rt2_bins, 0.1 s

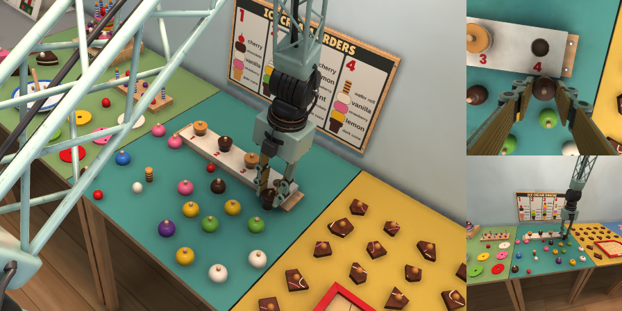R 759 78 58, 0 0 -100, 0 -100 0, 41. Camera 62 -288 883, 60 43 -67, 64 -76 9

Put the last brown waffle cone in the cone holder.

0 132 129 139 128 128 128 208
